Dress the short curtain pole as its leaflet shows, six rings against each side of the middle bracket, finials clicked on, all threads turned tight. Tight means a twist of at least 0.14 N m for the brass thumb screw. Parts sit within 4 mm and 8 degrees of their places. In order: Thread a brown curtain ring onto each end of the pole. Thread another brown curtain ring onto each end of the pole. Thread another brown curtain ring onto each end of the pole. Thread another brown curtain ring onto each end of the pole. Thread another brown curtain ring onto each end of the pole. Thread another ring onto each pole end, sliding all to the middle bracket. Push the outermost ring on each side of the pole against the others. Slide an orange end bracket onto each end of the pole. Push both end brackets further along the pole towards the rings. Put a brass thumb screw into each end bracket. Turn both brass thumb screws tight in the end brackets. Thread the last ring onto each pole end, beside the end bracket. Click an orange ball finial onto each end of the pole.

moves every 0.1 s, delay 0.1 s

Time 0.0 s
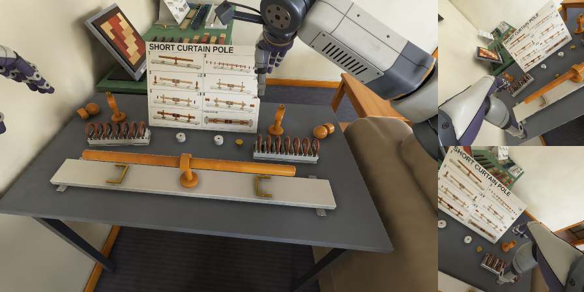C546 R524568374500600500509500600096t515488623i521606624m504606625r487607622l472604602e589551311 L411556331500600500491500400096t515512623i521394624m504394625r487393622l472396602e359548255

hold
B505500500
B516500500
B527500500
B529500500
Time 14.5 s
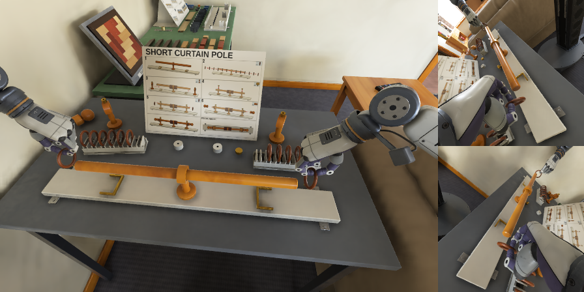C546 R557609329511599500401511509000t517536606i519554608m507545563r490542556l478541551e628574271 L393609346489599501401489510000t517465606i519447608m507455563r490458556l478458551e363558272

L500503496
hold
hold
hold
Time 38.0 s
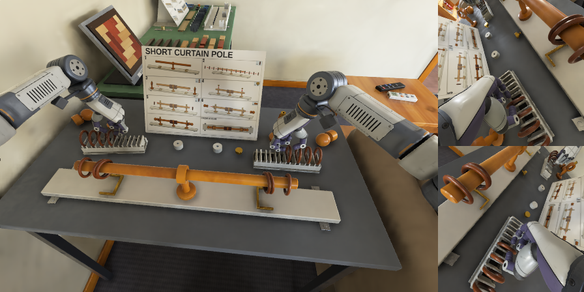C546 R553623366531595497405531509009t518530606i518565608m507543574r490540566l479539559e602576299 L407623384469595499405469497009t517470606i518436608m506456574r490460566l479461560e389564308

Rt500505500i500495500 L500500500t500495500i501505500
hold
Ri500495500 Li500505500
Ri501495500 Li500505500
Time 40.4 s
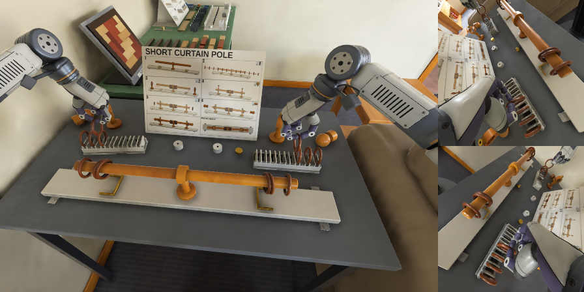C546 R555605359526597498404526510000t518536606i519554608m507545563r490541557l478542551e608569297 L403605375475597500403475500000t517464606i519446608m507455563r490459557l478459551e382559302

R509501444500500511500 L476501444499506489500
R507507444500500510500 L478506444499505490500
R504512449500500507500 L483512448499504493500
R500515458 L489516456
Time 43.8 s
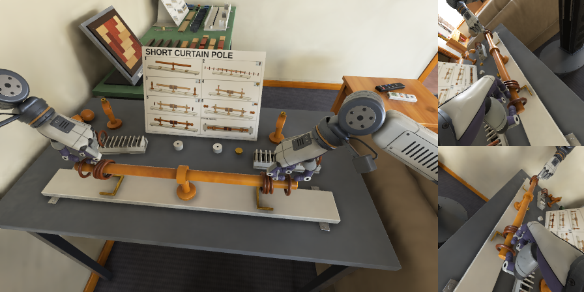C546 R542610329510599499401510510010t518530606i518565607m507543574r490540565l478540558e621578279 L408610343490599501401490509009t517470606i518436607m507456574r490459565l478460558e363559272

R500499500 Lr500501501
R501491501 L500491501l501501501
R501479502 L499479502500500501500
R504478509500500498500l501499500 L498477510500499502500
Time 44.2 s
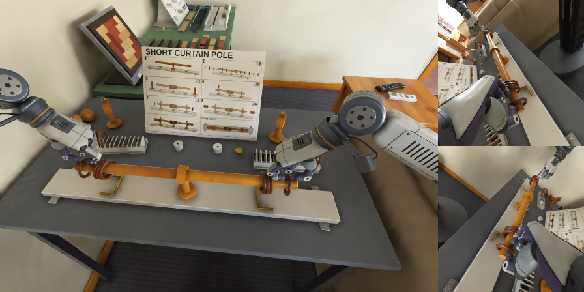C546 R542609329510599499401510510009t518530606i518565607m506543574r490540566l478540559e621577280 L408609343490599501401490509009t517470606i518436607m507456574r490460566l478460559e363559272

R509486518499500496500 L496486521500498503500
R516498532499500494500 L494499536500497505500e513502529
R522506544499500493500 L491507549500496507500
R525510550499500492500 L489510556500495509500
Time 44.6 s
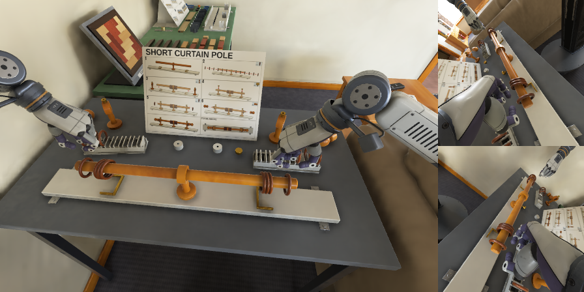C546 R545603336514599498402515510009t518530606i518565607m506543574r490540566l479539559e619574284 L407603350486599501401486507009t517470606i518436607m507456574r490460566l479461560e366559279

R527511552500500491500 L489511558500495509500
R526512550500500491500e480491523 L489512557501495509500
R525514548500500492500e478490524 L489514555501495509500
R519519537500500494500 L491518542501496507500
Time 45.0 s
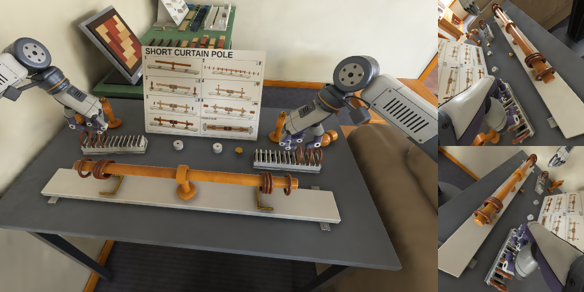C546 R555607355525597497404525510009t518530606i518565607m506543574r490540566l479539559e612572292 L402607371476597499403476501009t517470606i518436607m507456574r490460566l479461560e377560297

R512524523500500496500 L495524526
R505520510 L497521511
R501510502 L499511503501500501500
R500502500501500499500 L499502500501500501500
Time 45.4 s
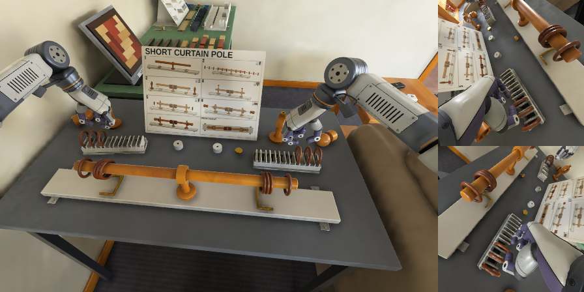C546 R561615365530595496405531509009t518530606i518565607m506543574r490540566l479539559e606572297 L399615383470595498405470497009t517470606i518436607m507456574r490460566l479461560e388562307

hold
L500500500
hold
hold
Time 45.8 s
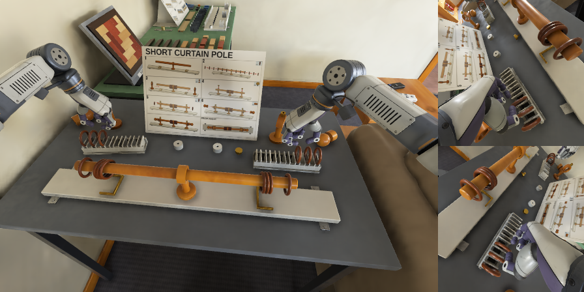C546 R561616365531595497406531509009t518530606i518565607m506543574r490540566l479539559e606572297 L399615383469595499405469497009t517470606i518436607m507456574r490460566l479461560e388562307

hold
hold
R500508500 L500508500
R500516500 L500516501
R500521500500499501500 L500521501
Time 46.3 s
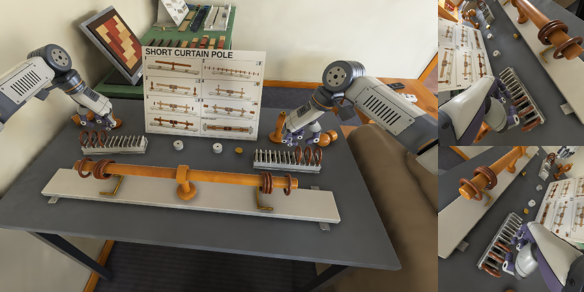C546 R561617365531595497406531510009t518530606i518565607m506543574r490540566l479539559e606572297 L399617383469595499405469497009t517470606i518436607m507456574r490460566l479461560e388562307

R500517501 L501518501
R500511500 L501512500
hold
hold
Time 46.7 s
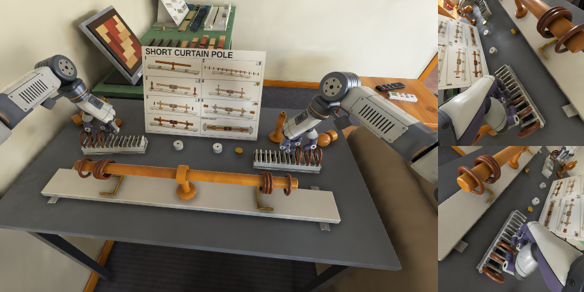C546 R561623365530595497405531509009t518530606i518565607m506543574r490540566l479539559e606576296 L399623383469595499405469497009t517470606i518436607m507456574r490460566l479461560e389565307

Rt500505500i500495500 Lt500495500i500505500
hold
hold
Ri501495500 Li500505500
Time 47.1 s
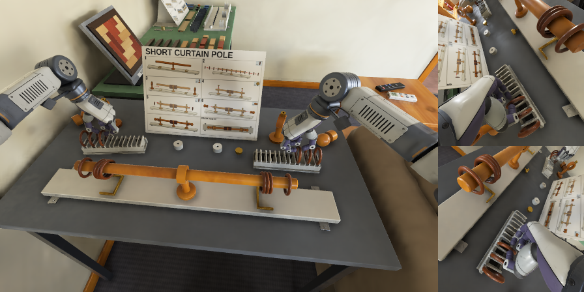C546 R561623365530595497405531509003t518534606i518560608m506543574r490540566l479539559e606576296 L399623384469595499405469497003t517466606i518440608m507456574r490460566l479461560e389565307

Rt500501500i501495500
Rt500501500 Lt500499500i500505500
Rt500502500i500495500 Lt500498500i500505500
Rt500501500i500495500 Lt500501500i500501500
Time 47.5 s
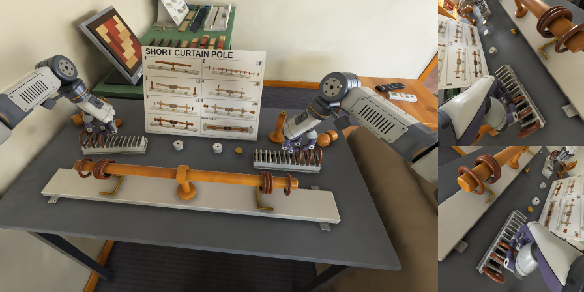C546 R561623365530595497405530509000t518535606i519556608m506543574r490540566l479539559e606576296 L399623384469595499405469497000t517465606i519444608m507456574r490460566l479461560e389565307

Rt500500499i500499499 Lt500499499i500501499
Rt501503497i501497497m500500498r500500498l500501498 Lt501497497i501503497m500500497r500500497l500500498
Rt501506496i501496496m500500497r500500497 Lt501494497i501505497
Rm500500497l501500497 Lm500500497r500500497l501500497
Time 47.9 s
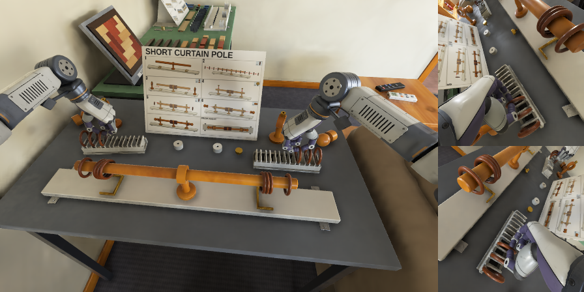C546 R561623365530595497405531509000t518535606i519554607m506543573r490540565l479539558e606576296 L399623384469595499405469497000t518464606i519445607m507456573r490460564l479461558e389565307

Rt500506498i501495498m500500497r500500497l501500498 Lt501495498i501505498m500500497r500500497l501499497
Rm500500497r500500497l501500498 Li501505498m500500497r500500497
Rm500500497l500500498 Lm500500497r500500497l500500498
Ri501494497m500500497r500500497l500500498 Lt501494498i501506498m500500497r500500497l500500498
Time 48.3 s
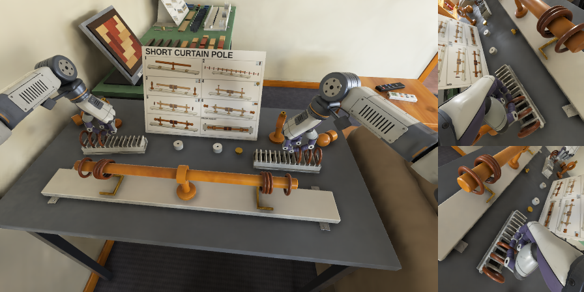C546 R561623365530595497405530509000t518536605i519554607m506543569r491540561l479539555e606576296 L399623384469595499405469497000t518464606i519446607m507456569r490460561l479460555e389565307

R500492500 L500491500t500494498m500500497l500500498
R500477500m500500497r499500497l500501498 L500475500
R499462499 L499460498i501506496m500500497r500499498l500499498e494481498
R499454495 L499453494500500499500e491477495
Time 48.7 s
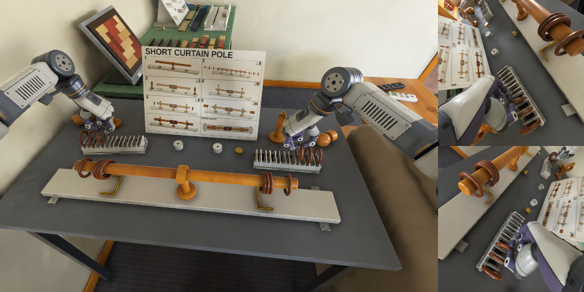C546 R561616365530595497405530509000t517536606i520554607m506543565r490540558l479540553e606573297 L399615383469595499405469497000t517464606i519446608m507456565r491460558l479460553e388562306

R499460485500500503500m500501498r500501499l500501499 L496460483500502497500e483484487
R498473470500500506500 L493475468500504493500m500499499r499499499l500499499e472496474
R497488457501500509500 L490489454499506491500e464502460
R495496448501500511500t501505498m500501499r500501499l500501499 L489496446499507489500e462503452
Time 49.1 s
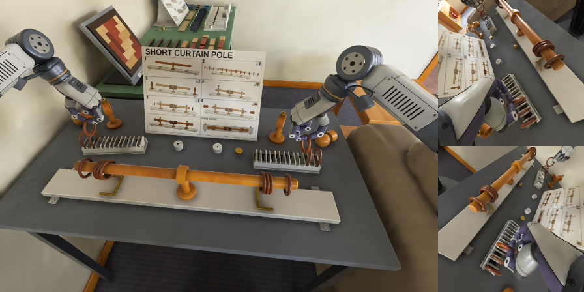C546 R560605356524597498403524509000t517536606i520554607m506544563r490541557l478541552e614571291 L397605373476597501403476501000t517464606i519446608m507455563r490459556l478458551e378559297

R495501445501500511500 L489501443499507489500t502494497i501505497r500498499e465502450
R495507445500500510500 L490506443499505490500e469501449
R496512450500500507500r500502499 L491512448499504493500e474496450
R496516459499501504500 L494516456499502496500e481495458
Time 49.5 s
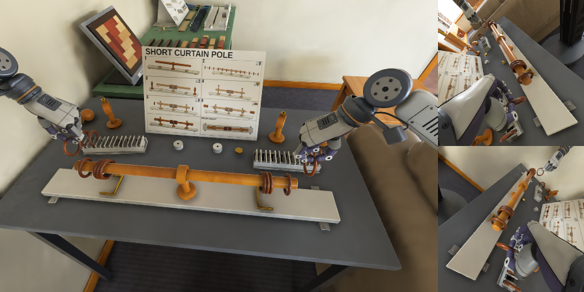C546 R558606336512599500401512509000t517536606i520554607m506545563r490542556l478542551e625574275 L394606352488599502401488509000t518464606i520446608m507455563r490457556l478458551e366558278

R497513472 L496515470
R498508486499500501500 L499509485
hold
hold
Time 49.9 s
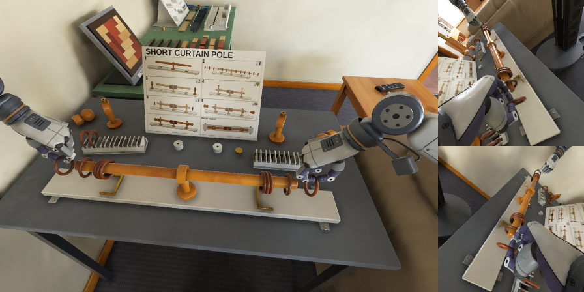C546 R557610328510599499401510510000t517536606i520554607m506545563r490543556l478542551e628575270 L393610344489599501401489510000t518464606i520446608m507455563r490457556l478458551e363557271

hold
hold
hold
hold
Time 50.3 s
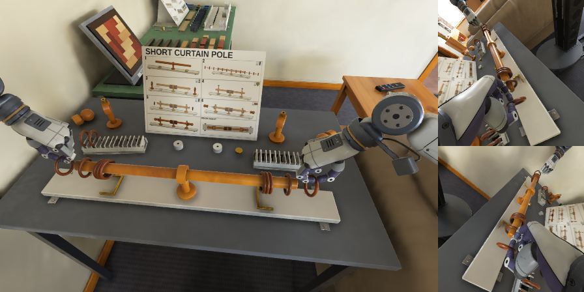C546 R557610328510599499401510509000t517536606i520554607m506545563r490543556l478542551e628575270 L393610344489599501401489510000t518464606i520446608m507455563r490457556l478458551e363557270

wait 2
R490500502 L510500500
R479500503 L521500500
R471501504 L529500499
R471501504 L529500498
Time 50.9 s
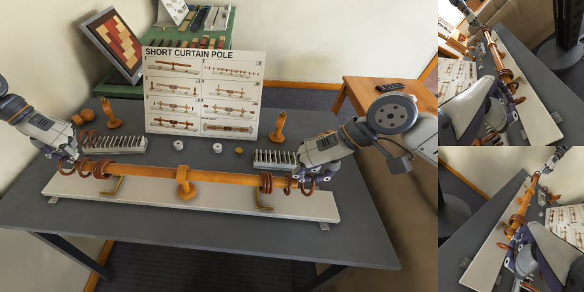C546 R553610329510599499401510509000t517536606i520554607m506545563r490543556l478542551e627576272 L397610344489599501401489510000t518464606i520446608m507455563r490457556l478458551e363558271

R474500503e489501517 L526500498
R479500502t501504498i500496498 L521501498t501495498i500504498
R487500501t500502499i500499499 L512501499t500498499i500501499
Rt500499500i500501500 L505501499t500501500i500499500
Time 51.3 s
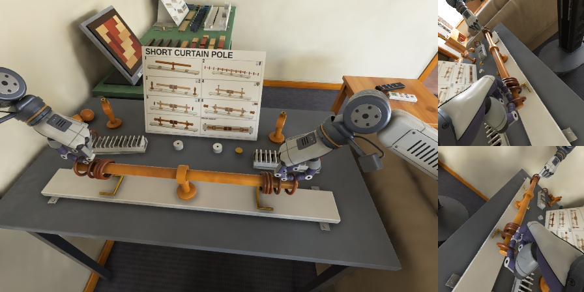C546 R543610330511599499401511509000t517536606i519554607m506545563r490543556l478542551e622577279 L407610344489599501401489510000t518464606i520446608m507455563r490457556l478458551e364558273

Rt500497501i500503500 Lt500504501i500497500
Rt500495501i500505500 Lt500505501i500495500
Rt500492501i499510500m500499505r500498504l501498502 Lt500508501i499490500m500501505r500502504l500502504
Rt500496500i499508500m500498507l500499503 L500500500t500503500m500502507r500501504l500501503
